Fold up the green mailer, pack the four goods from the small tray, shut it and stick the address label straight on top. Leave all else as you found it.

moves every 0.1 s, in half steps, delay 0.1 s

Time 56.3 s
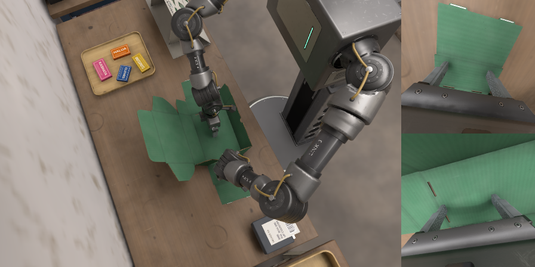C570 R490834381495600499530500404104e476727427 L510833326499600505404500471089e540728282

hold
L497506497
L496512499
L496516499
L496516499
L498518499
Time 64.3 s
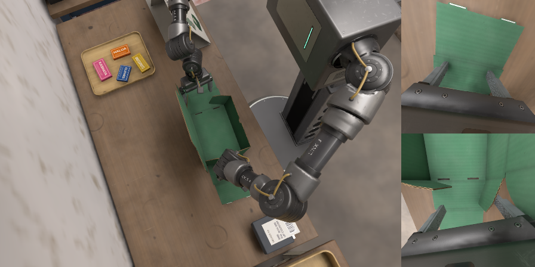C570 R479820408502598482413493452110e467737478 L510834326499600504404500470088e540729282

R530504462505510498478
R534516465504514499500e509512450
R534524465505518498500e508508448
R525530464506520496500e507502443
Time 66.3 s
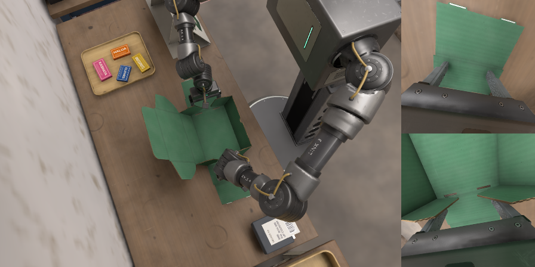C570 R486828404501600494405499470108e470741462 L510834326499600504404500470088e540729282

R494414506510500501500e458392462
R504420478e473396438
R510434455504500499500e488412426
R508462460e497442444
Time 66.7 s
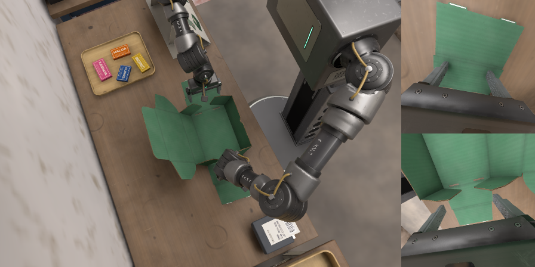C570 R486812404500600499405499470110e462721455 L510834326499600504404500470088e540729282

R501486479e500476475
hold
hold
hold
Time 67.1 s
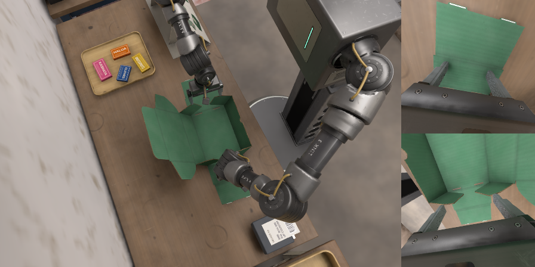C570 R487809400500600500405500470110e461714448 L510834326499600504404500470088e540729282

R492510493501500503500
R487520489
R488524492499500502500
R493522495
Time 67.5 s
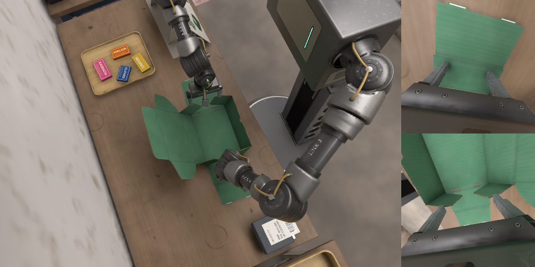C570 R486810400499600500404499470110e462715448 L510834326498600504404500470088e540729282

R497518497
R501518496500500500480
R504520495
R504524495500500500460
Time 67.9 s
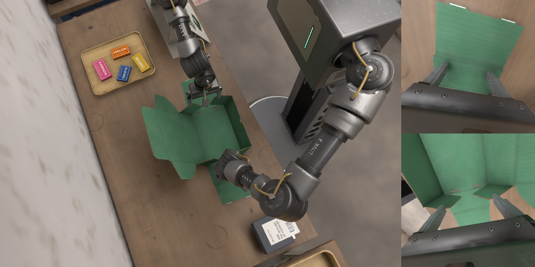C570 R486812399497600499405497470103e462716448 L510834326498600504404500471088e540729282

R502526494500500500472
R502526494500500500467
R504528495501500498500
R502528494501500496477
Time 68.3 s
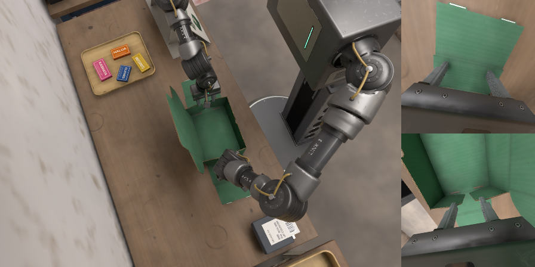C570 R487815399497600499405497470046e463718447 L510834326499600504404500471088e540729282

R502524494
hold
hold
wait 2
R499516497
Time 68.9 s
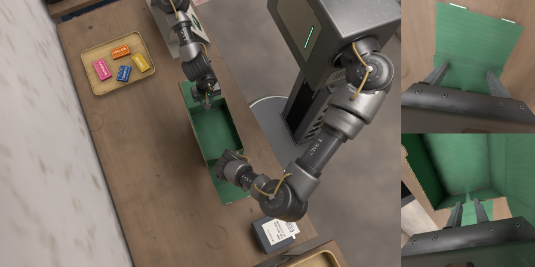C570 R487816398498600499405498470027e464720446 L510834326498600504404500471088e540729282

R499520497
R499522497
R499524497
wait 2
L501494496502500501522
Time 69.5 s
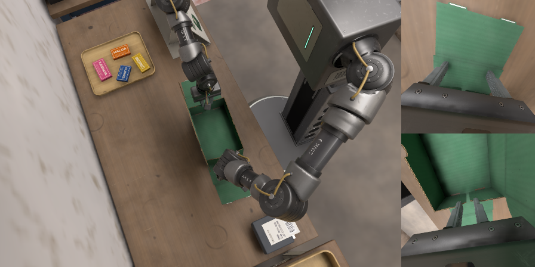C570 R487817398498600499405498470026e464720446 L510834326498600504404500471088e540729282

R498524499 L512468491500496500500
L537460479498488499500
R499524502 L565470466497478497500
L577486455495472496500
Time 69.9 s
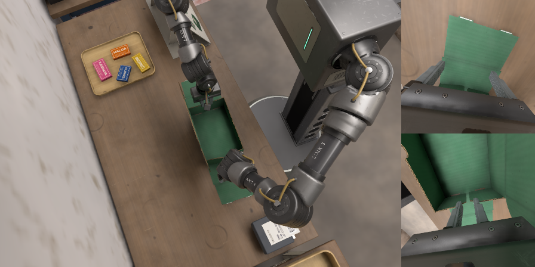C570 R487817398498600499405498470026e464720447 L515828323498600503406500465110e543726279

L572496447496472494500e561486460
L560506438500470494500e561486464
L547516438502470494500
L532528452502478494500
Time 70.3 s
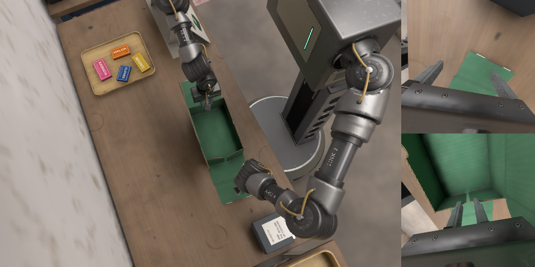C570 R487817398498600499405498470026e464720447 L530828312501600502416502447110e556723270

L516536472503488497500
L502526488
L499512496500498500500
L496502499
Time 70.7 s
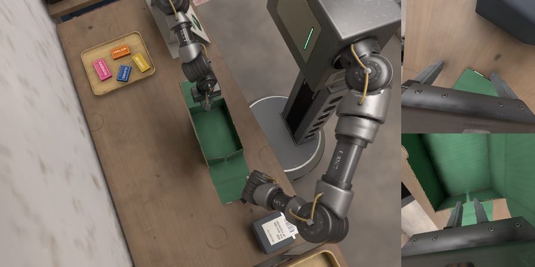C570 R487817398498600499405498470026e464720447 L533833307503600503420504440110e563724268

hold
L496502499
hold
hold
L496502501
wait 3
L496502501
L497504501
L497506501
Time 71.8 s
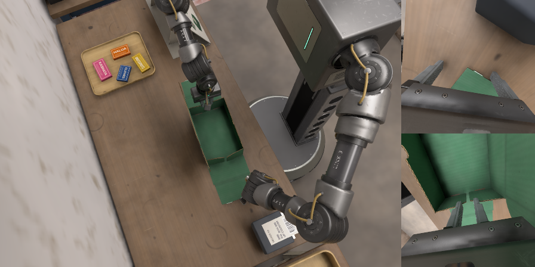C570 R487817398498600499405498470026e464720446 L533833307502600503420504440110e562725268

L497508501
L496510501
L496510499
L496502499
